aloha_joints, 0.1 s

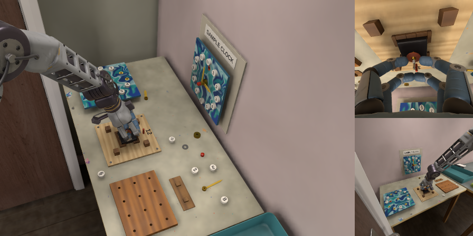R joints -36 40 104 -41 24 -12, 849 315 843, 40 -4 -92, 11 99 1, 19, tips 18 -17 131, 18 18 131, -18 6 130, -18 -6 130. Torso joints 371. Base. Camera 630 -412 1723, 32 60 -73, 91 -40 7
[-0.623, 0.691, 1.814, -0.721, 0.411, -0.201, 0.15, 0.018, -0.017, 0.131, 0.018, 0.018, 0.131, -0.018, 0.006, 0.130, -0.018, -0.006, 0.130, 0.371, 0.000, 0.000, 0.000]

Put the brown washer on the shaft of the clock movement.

[-0.623, 0.701, 1.815, -0.739, 0.403, -0.181, 0.04, 0.018, -0.013, 0.129, 0.018, 0.011, 0.128, -0.018, 0.003, 0.128, -0.018, -0.002, 0.128, 0.371, 0.000, 0.000, 0.000]
